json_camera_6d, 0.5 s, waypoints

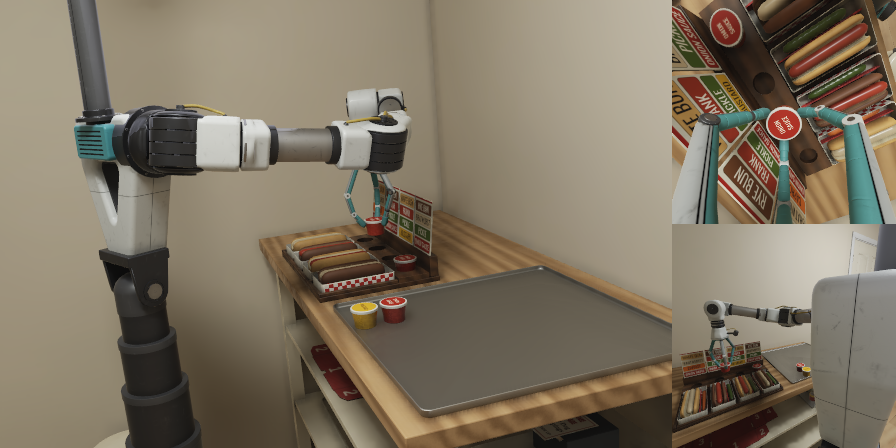R 98 -8 1738, 12 97 20, -70 -6 71, 47, tips 0 -30 199, 26 14 199, -26 15 199. Base. Camera 504, -10 -97 -23
{"arm": {"position": [0.098, -0.008, 1.738], "rotation": [-0.703, 0.224, -0.675, -0.701, -0.059, 0.710], "gripper": 0.047, "thumb": [0.000, -0.030, 0.199], "index": [0.026, 0.014, 0.199], "middle": [-0.026, 0.015, 0.199]}, "base": [0.000, 0.000, 0.000]}

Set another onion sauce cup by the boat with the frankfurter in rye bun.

{"arm": {"position": [0.103, 0.020, 1.781], "rotation": [-0.702, 0.232, -0.674, -0.701, -0.056, 0.711], "gripper": 0.032, "thumb": [0.000, -0.024, 0.198], "index": [0.019, 0.010, 0.198], "middle": [-0.020, 0.010, 0.198]}, "base": [0.000, 0.000, 0.000]}
